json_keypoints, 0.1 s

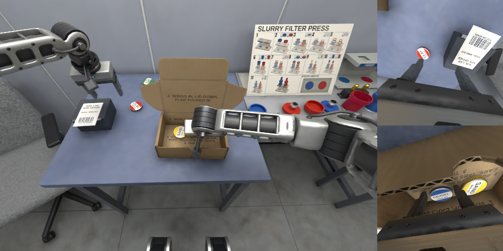R 468 -43 18, 44 -1 -90, 3 100 0, 66. L 562 294 135, 20 3 -98, -16 99 0, 80. Base. Head 0 52. Camera 115 0 516, 62 0 -79, 0 -100 0
{"right": {"points": [415.8, -41.7, 126.0, 467.3, -85.9, 18.2, 469.6, -0.3, 18.2]}, "left": {"points": [537.9, 290.1, 252.6, 553.6, 342.7, 134.8, 569.5, 244.3, 135.2]}, "base": [0.0, 0.0, 0.000], "head": [0.001, 0.906]}

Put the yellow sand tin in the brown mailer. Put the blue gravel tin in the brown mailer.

{"right": {"points": [415.7, -42.0, 126.0, 467.3, -86.0, 18.1, 469.5, -0.4, 18.3]}, "left": {"points": [564.0, 247.3, 240.3, 579.3, 301.3, 123.1, 597.7, 203.4, 122.8]}, "base": [-0.1, 0.0, 0.000], "head": [-0.001, 0.903]}
